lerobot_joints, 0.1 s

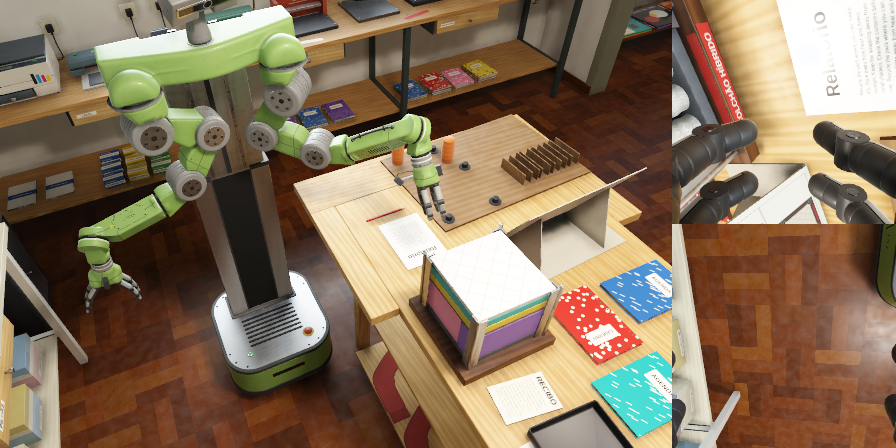R joints 80 -68 92 59 154 90 -17, 128 -473 806, 3 -14 -99, 0 99 -14, 126, tips 18 -74 147, 18 74 147, -18 74 147, -18 -74 147. L joints 51 -32 93 56 59 -119 -23, 422 494 1020, 46 5 -89, -85 31 -42, 33, tips 19 25 146, 18 -24 146, -18 -24 146, -18 24 146. Torso joints 744. Base. Camera 1333 -159 2070, -67 25 -70, 40 91 -6
{"right_j1.pos": 80.3, "right_j2.pos": -67.5, "right_j3.pos": 91.9, "right_j4.pos": 58.8, "right_j5.pos": 153.7, "right_j6.pos": 89.6, "right_j7.pos": -16.9, "right_grip.pos": 100, "right_thumb_x.pos": 18.4, "right_thumb_y.pos": -73.9, "right_thumb_z.pos": 146.7, "right_index_x.pos": 18.4, "right_index_y.pos": 73.7, "right_index_z.pos": 146.7, "right_middle_x.pos": -18.4, "right_middle_y.pos": 73.7, "right_middle_z.pos": 146.7, "right_ring_x.pos": -18.4, "right_ring_y.pos": -73.7, "right_ring_z.pos": 146.7, "left_j1.pos": 51.1, "left_j2.pos": -32.3, "left_j3.pos": 93.3, "left_j4.pos": 55.8, "left_j5.pos": 59.0, "left_j6.pos": -118.7, "left_j7.pos": -22.6, "left_grip.pos": 26, "left_thumb_x.pos": 18.5, "left_thumb_y.pos": 24.7, "left_thumb_z.pos": 146.4, "left_index_x.pos": 18.4, "left_index_y.pos": -23.9, "left_index_z.pos": 146.0, "left_middle_x.pos": -18.4, "left_middle_y.pos": -24.0, "left_middle_z.pos": 146.4, "left_ring_x.pos": -18.4, "left_ring_y.pos": 24.1, "left_ring_z.pos": 146.3, "t1.pos": 743.7, "forward.pos": 0.0, "left.pos": 0.0, "turn_left.pos": 0.0}

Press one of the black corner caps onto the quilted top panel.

{"right_j1.pos": 80.4, "right_j2.pos": -67.7, "right_j3.pos": 92.2, "right_j4.pos": 58.6, "right_j5.pos": 153.7, "right_j6.pos": 89.5, "right_j7.pos": -16.9, "right_grip.pos": 100, "right_thumb_x.pos": 18.4, "right_thumb_y.pos": -73.8, "right_thumb_z.pos": 146.7, "right_index_x.pos": 18.4, "right_index_y.pos": 73.6, "right_index_z.pos": 146.7, "right_middle_x.pos": -18.4, "right_middle_y.pos": 73.6, "right_middle_z.pos": 146.7, "right_ring_x.pos": -18.4, "right_ring_y.pos": -73.6, "right_ring_z.pos": 146.7, "left_j1.pos": 53.4, "left_j2.pos": -25.2, "left_j3.pos": 84.8, "left_j4.pos": 57.9, "left_j5.pos": 55.6, "left_j6.pos": -121.0, "left_j7.pos": -27.7, "left_grip.pos": 44, "left_thumb_x.pos": 18.5, "left_thumb_y.pos": 35.9, "left_thumb_z.pos": 146.4, "left_index_x.pos": 18.4, "left_index_y.pos": -35.8, "left_index_z.pos": 146.0, "left_middle_x.pos": -18.4, "left_middle_y.pos": -35.9, "left_middle_z.pos": 146.3, "left_ring_x.pos": -18.4, "left_ring_y.pos": 35.9, "left_ring_z.pos": 146.3, "t1.pos": 743.7, "forward.pos": -0.1, "left.pos": 0.1, "turn_left.pos": 0.0}
